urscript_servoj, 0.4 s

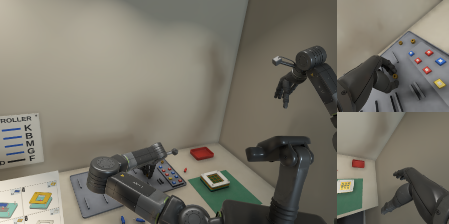R joints 148 8 -78 42 -94 106 -145, 545 -85 1293, 0 0 -100, 100 -1 0, 96, tips 15 -12 123, 21 106 124, 4 106 125, -13 107 122, -28 104 102. L joints 125 72 -122 107 58 -68 77, 533 440 820, -1 0 -100, -82 -57 0, 22, tips 15 -28 124, 24 -65 125, 6 -65 125, -10 -40 66, -22 -39 59. Torso joints 163. Base. Camera -459 280 1599, 92 8 -39, 14 -99 10
servoj([2.5796, 0.1419, -1.3567, 0.7353, -1.6397, 1.8514, -2.5353]) # right
rq_move(0) # right
set_thumb([0.015, -0.012, 0.123]) # right
set_index([0.021, 0.106, 0.124]) # right
set_middle([0.004, 0.106, 0.125]) # right
set_ring([-0.013, 0.107, 0.122]) # right
set_little([-0.028, 0.104, 0.102]) # right
servoj([2.1869, 1.2642, -2.1233, 1.8626, 1.0072, -1.1946, 1.3475]) # left
rq_move(196) # left
set_thumb([0.015, -0.028, 0.124]) # left
set_index([0.024, -0.065, 0.125]) # left
set_middle([0.006, -0.065, 0.125]) # left
set_ring([-0.010, -0.040, 0.066]) # left
set_little([-0.022, -0.039, 0.059]) # left
set_torso([0.163])
set_base([0.000, 0.000, 0.0000])

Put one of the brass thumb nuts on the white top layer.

servoj([2.1865, 1.2641, -2.1229, 1.8628, 1.0070, -1.1938, 1.3484]) # left
rq_move(219) # left
set_thumb([0.015, -0.032, 0.124]) # left
set_index([0.024, -0.060, 0.126]) # left
set_middle([0.006, -0.060, 0.125]) # left
set_little([-0.021, -0.039, 0.060]) # left
set_base([0.000, 0.000, -0.0002])
